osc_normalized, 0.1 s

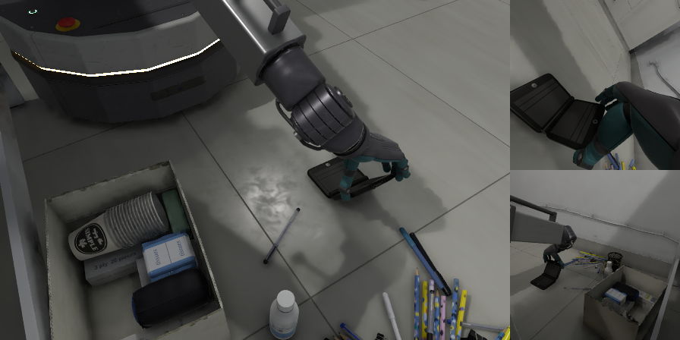R 732 201 78, 25 2 -97, -3 100 2, 93, tips 14 -10 121, 21 100 120, 4 102 122, -12 97 119, -28 95 102. Camera 992 -187 622, -56 31 -77, 51 86 -2

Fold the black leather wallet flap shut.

[-0.034, 0.004, 0.018, -0.007, -0.106, -0.007, -1.00, 0.000, 0.000, 0.000, 0.000, 0.000, 0.000, 0.000, 0.000, 0.000, 0.000, 0.000, 0.000, 0.000, 0.000, 0.000]
